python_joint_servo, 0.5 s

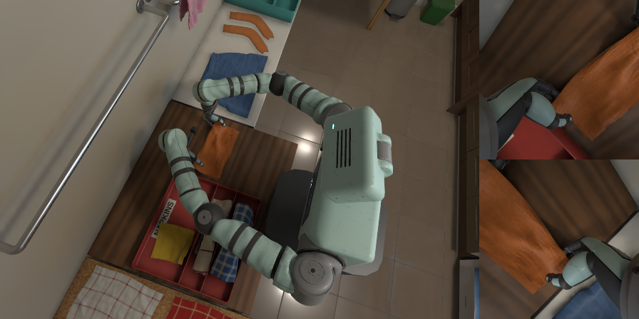R joints 58 48 -40 85 121 -134 88, 485 -244 35, -73 0 -68, 68 0 -73, 25, tips 13 20 104, 18 59 105, 3 58 105. L joints 87 8 -64 43 119 -115 88, 508 -49 35, -76 0 -65, -65 0 76, 25, tips 12 -21 104, 18 -59 105, 3 -58 105. Torso joints 202. Base. Camera 315 278 1024, 4 -38 -92, -95 -31 8
right.servo_j([1.015, 0.845, -0.697, 1.479, 2.112, -2.334, 1.543])
right.gripper.move(0.025)
right.move_thumb(0.013, 0.020, 0.104)
right.move_index(0.018, 0.059, 0.105)
right.move_middle(0.003, 0.058, 0.105)
left.servo_j([1.522, 0.144, -1.110, 0.752, 2.078, -2.009, 1.542])
left.gripper.move(0.025)
left.move_thumb(0.012, -0.021, 0.104)
left.move_index(0.018, -0.059, 0.105)
left.move_middle(0.003, -0.058, 0.105)
torso.move(0.202)
base.move(0.000, 0.000, 0.000)

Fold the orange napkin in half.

right.servo_j([1.040, 0.833, -0.701, 1.440, 2.111, -2.339, 1.528])
right.move_index(0.018, 0.058, 0.105)
right.move_middle(0.004, 0.057, 0.105)
left.servo_j([1.534, 0.148, -1.110, 0.750, 2.054, -1.992, 1.531])
left.gripper.move(0.024)
left.move_thumb(0.012, -0.020, 0.104)
left.move_index(0.018, -0.058, 0.105)
